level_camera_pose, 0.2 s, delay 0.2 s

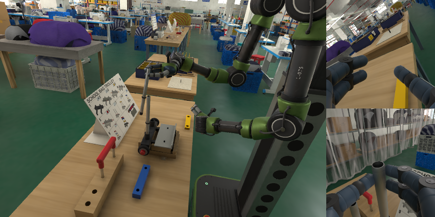R -47 284 835, -81 8 -57, -58 -2 82, 11, tips 0 -16 145, 12 13 146, -12 13 147. L 247 537 971, -15 3 99, 78 62 10, 36, tips 0 27 145, 12 -26 146, -12 -26 147. Base. Camera 685, 3 49 87, 100 -7 0
R488571459419508443442498582011t500500500i500500500m500500500 L562634493485503599578562510036t500500500i500500500m500500500 B500500500

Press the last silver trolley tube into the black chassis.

R496583471421525445443499582000t500510496i500492497m500492497 Lt500499500
